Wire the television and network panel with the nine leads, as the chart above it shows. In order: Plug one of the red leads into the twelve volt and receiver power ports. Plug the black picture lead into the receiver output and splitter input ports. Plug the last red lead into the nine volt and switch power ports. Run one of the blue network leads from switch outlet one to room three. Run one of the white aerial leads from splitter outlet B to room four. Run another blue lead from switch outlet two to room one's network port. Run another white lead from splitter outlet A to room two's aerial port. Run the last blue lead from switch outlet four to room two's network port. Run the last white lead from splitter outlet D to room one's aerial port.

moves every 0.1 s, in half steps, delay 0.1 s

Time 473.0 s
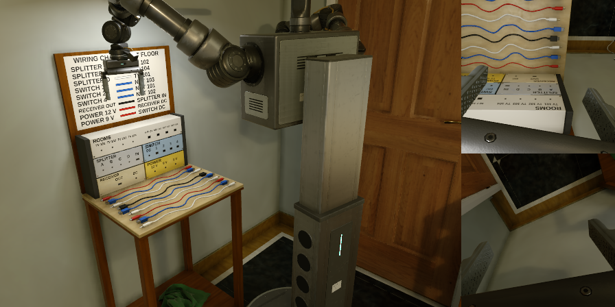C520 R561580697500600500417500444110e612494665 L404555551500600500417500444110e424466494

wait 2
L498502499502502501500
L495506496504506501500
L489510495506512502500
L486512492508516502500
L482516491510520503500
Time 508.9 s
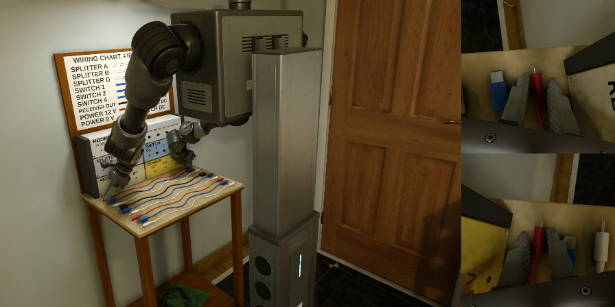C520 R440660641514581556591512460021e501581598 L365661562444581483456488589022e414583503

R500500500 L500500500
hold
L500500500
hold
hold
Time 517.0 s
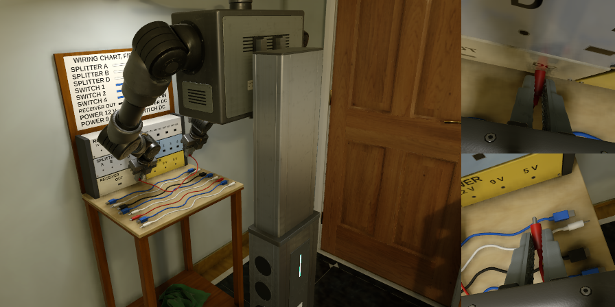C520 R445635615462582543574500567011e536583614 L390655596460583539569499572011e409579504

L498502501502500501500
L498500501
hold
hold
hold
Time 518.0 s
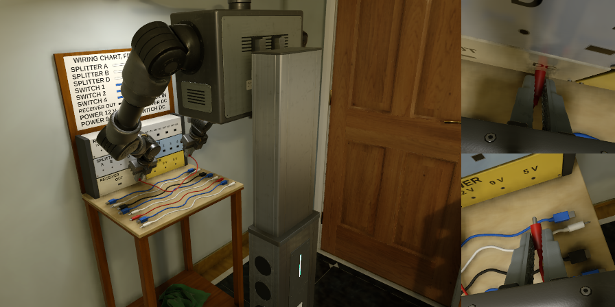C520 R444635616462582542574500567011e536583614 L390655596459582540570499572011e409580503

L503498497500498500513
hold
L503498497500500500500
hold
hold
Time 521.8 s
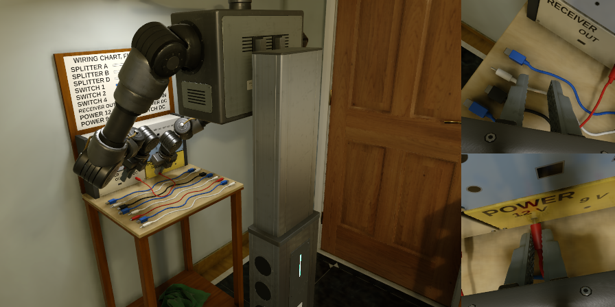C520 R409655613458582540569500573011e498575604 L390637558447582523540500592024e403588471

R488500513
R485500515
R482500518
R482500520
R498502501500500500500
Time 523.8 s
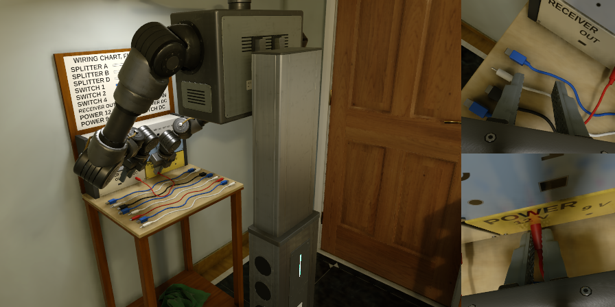C520 R407655614458582540569500573011e497574604 L389637558447582522538500592037e403588471

L500492494500492500500
L498492491500488500500
L496492491500486500500
R500498500 L496490493500486500500
R502492499 L496488491500484500500
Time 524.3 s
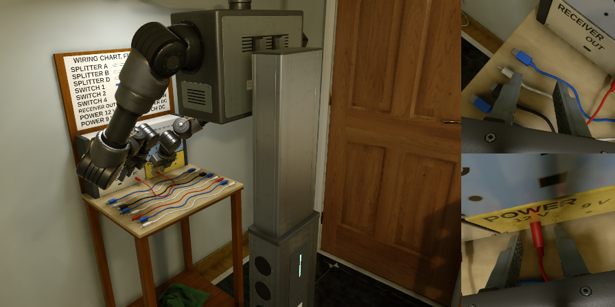C520 R408655614458582540569500573037e497574604 L389635556445582517530500595037e405589471

R505484497 L499486489500482500500
R511472491 L497486489500480500500
R518456482500502500500 L496486491499480502500
R529440473500504500500 L497488489499480502500
R535430466500508500500 L497490489500480500500
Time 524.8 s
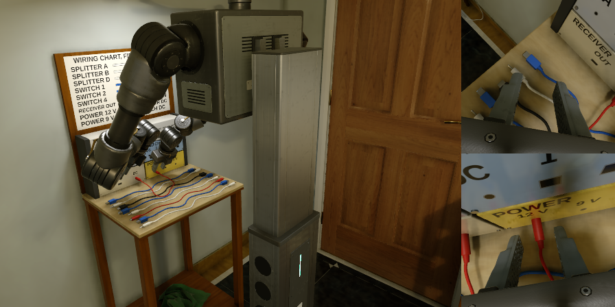C520 R410649612458582540569500572037e501574607 L388632554443582508514500599037e407590473

R543422460500512500500 L497490489500480500500
R547420459500514500500 L497492489500482500500
R550430471500518500500 L497498489500482500500
R549444483501522498500 L499504489500480500500
R550464500501528498500 L500506492500480500500
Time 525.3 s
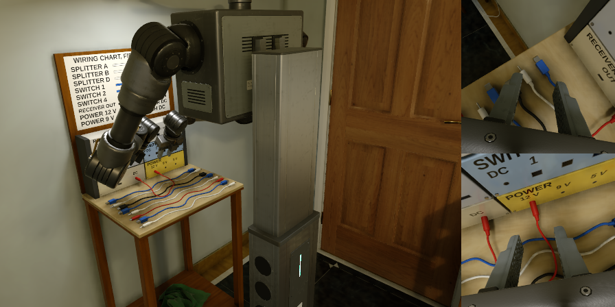C520 R421630603462582544576501565037e511583604 L387630551443582498497500600037e408591475

R551482517502532499500 L500508494500480500500
R552496529502536501500 L500516494500482500500
R552504536500538500500 L502522494500482500500
R552508538500538500500 L502524492498480499500
R552508538500536500500 L502524492500480500500
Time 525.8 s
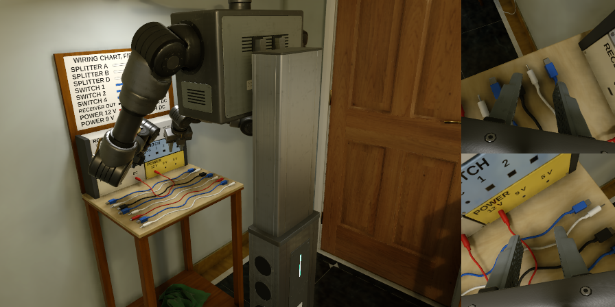C520 R434625607476582553591500541037e518591594 L387634549444582488479500598037e410591478

R552506538501536498500 L502526494500482500500
R552506538501536498500 L502526494500482500500
R546510534500536500500 L502526494500480500500
R544516529500536500500 L504526495500480500500
R535524522500538500500 L504528495500482500500
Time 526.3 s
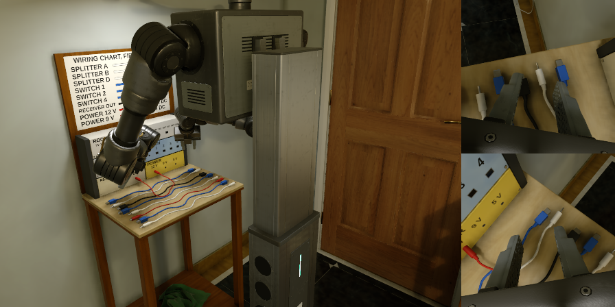C520 R448627617495582557600500509037e523594593 L387640547447582478462500592037e412591482

R529534515500536500500 L502528492500482500500
R521542506502536501500 L502528492500480500500
R515546500502536501500 L504526495500482500500
R511550497500536500500 L504522495500484500500
R512552495498536499500 L502520494500486500500
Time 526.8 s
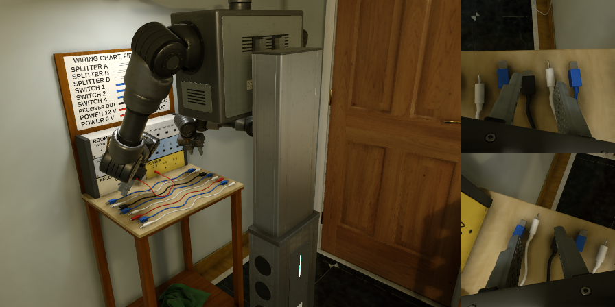C520 R455636620514582556597501475037e522593594 L388648546451582469446500584037e415591486

R512552495500536500500 L502520494500486500500
R511550497500536500500 L503520497500486500500
R509546496500532500500 L503514497500490500500
R507538496499526502500 L501510498500492500500
R505528495499520502500 L501508498500494500500
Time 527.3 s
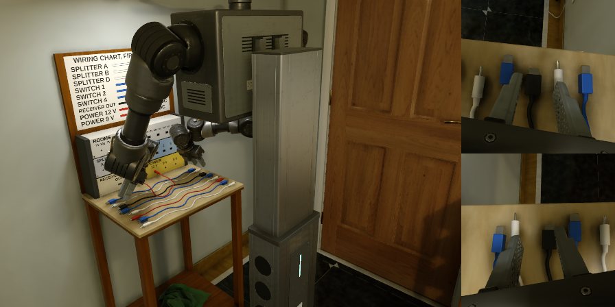C520 R458650619531582549584500446037e516592592 L389653545456582463437500577037e417591489

R503518497500512500500 L501506498502496501500
R502508499500506500500 L502504499502498501500
hold
L500500500
hold
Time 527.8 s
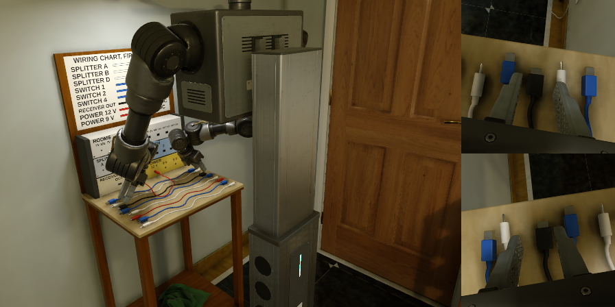C520 R459654619536582545578501437037e513591591 L389654544457582462434500575037e418592489

hold
R500502500500502500493 L500502500500498500492
R502504499500504500500 L500504500500494500500
R504508499498508499500 L499508498498490499500
R507510498498510499500 L499510496498488499500
R504510499500508500500 L499510498500490500500
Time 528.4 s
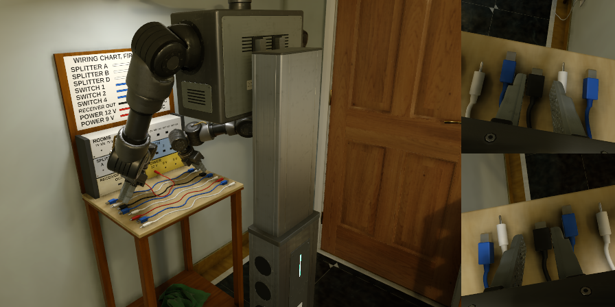C520 R459656619538582543575500434030e513591590 L388655544459582459430500572029e418591491

R502510499500506500500 L500510500
R502510499 L501510498500498500500
R501510498 L501512498
R500512500 L500512500
R500512500 L500510500
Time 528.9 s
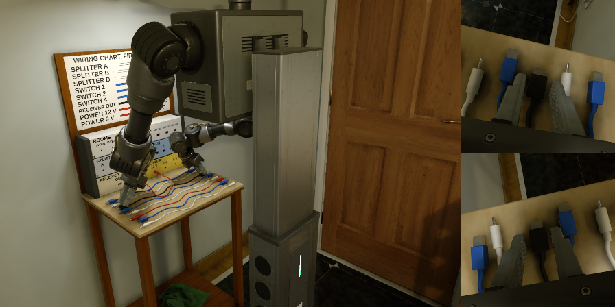C520 R460658618539582541573500431030e512591590 L388659543460582458428500569029e419591493

R500510500 L500510500
R500510500 L501510498
R500506500 L500508500
hold
hold
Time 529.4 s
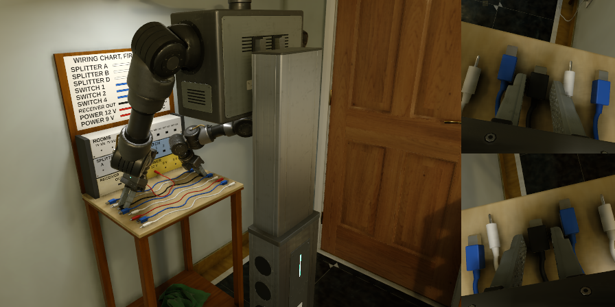C520 R460661618539582541573500431030e511591590 L388661543460582458428500569029e420591493

hold
R500500500500500500470 L502500501500500500471
hold
R500500500
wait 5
R500494500 L501494498
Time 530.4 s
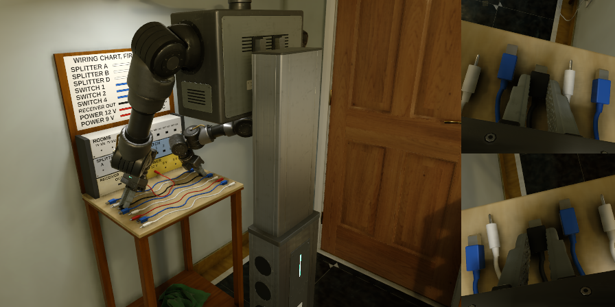C520 R460661618539582541573500431020e511591590 L388661544460582458428500569020e420591494

R502486499 L501486498
R509472496500496500500 L504472493500504500500
R517460490500490500500 L509460484500510500500
R527452485500480500500 L516452473500518500500
R533450478501474498500 L519450468500524500500
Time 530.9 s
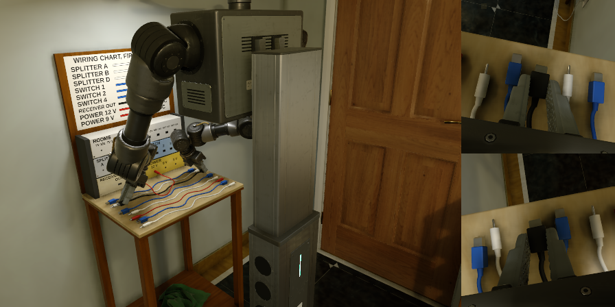C520 R462654617537582543576500435020e515593590 L390654542458582461431500573020e418592489

R536458475501468498500 L524458465500532500500
R534468474501464498500 L526468466498536499500
R532478476500462500500 L527478470498536499500
R526484476500460500500e559504511 L526484474498536499500
R516480482501460498500 L521482483498538499500
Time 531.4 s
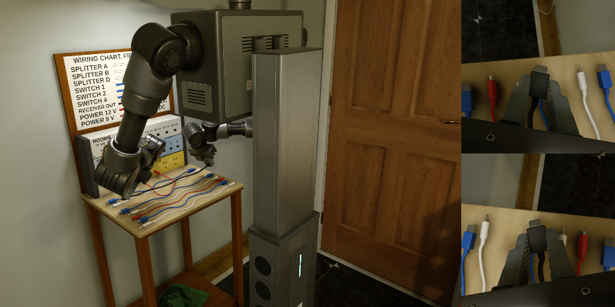C520 R470645611522582552592500462020e532598589 L396645534449582475456500590020e415595472

R501472488501460498500 L514476494500538500500e477492464
R484460498500462500500 L503464511500538500500
R467450507500462500500 L492454527500538500500
R454446514500462500500 L484448541500538500500
R445446511500460500500 L480444548500538500500
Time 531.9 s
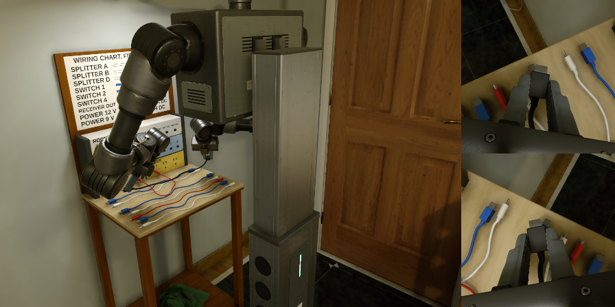C520 R467635609502582557600500496020e540598591 L398636536444582493489500599020e410593464

R443458505500462500500 L481452551499538502500
R441468496500462500500 L483462551499538502500
R439480487502460501500 L486474550500538500500
R440488483499460502500 L489484547502538499500
R441492481499462502500 L491490545502538501500
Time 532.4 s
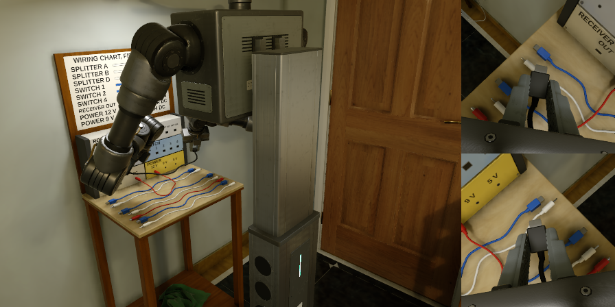C520 R452626609482582555595499532020e534596592 L394626549445582513523501597020e409592467

R441492479499462502500 L493490548502538501500
R440492479500462500500 L493490548500536500500
R441492479498462499500 L493492546500536500500
R447494481500464500500 L492498543500536500500
R457494482499470502500 L492506543502534501500
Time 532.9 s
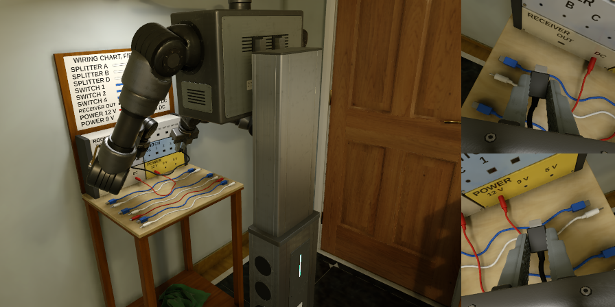C520 R436624604465582545579500562020e526594594 L392624561452582530554501584020e411593469

R470496487499478502500 L489526538502526501500
R479498492498486499500 L487546532502518501500
R488498497 L484570527500510500500e465478507
L479586523
L475590522500502500500
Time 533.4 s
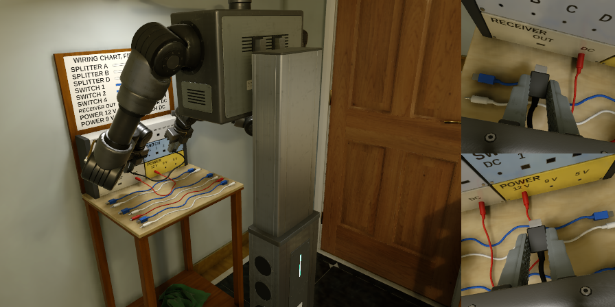C520 R430624601459582539569500573020e522592595 L389636570458582539568501573020e407590472

L470580525
L470566527
L472548525
L480532519
L484518512
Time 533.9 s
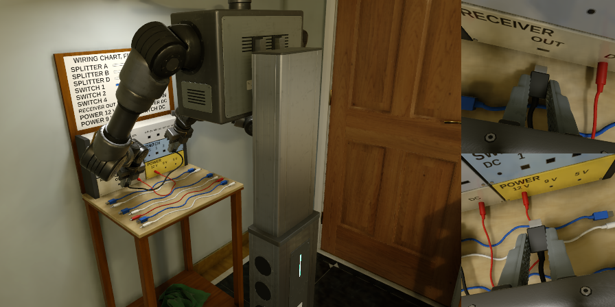C520 R430624601459582539569500572020e522592595 L381653577458582539569501572020e404587480

hold
L498502501
hold
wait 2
L498498501
L495498503
